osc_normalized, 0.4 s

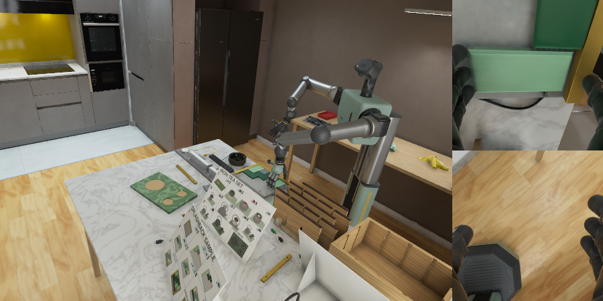R 488 -320 154, 42 -8 -91, -1 -100 9, 114, tips 0 -66 145, 23 65 147, 0 65 146, -23 65 147. L 514 103 49, -10 -7 -99, -80 -58 12, 113, tips 0 66 145, 23 -65 146, 0 -65 147, -23 -65 147. Base. Camera 960 1631 1080, -5 -88 -47, -100 3 7

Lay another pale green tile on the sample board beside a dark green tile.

[0.000, 0.000, 0.000, 0.000, 0.000, 0.000, -0.80, 0.000, 0.000, 0.000, 0.000, 0.000, 0.000, 0.000, 0.000, 0.000, 0.000, 0.000, 0.000, -0.043, -0.036, -0.004, -0.010, 0.004, -0.001, -0.80, 0.000, 0.000, 0.000, 0.000, 0.000, 0.000, 0.000, 0.000, 0.000, 0.000, 0.000, 0.000, 0.000, 0.000, 0.000]
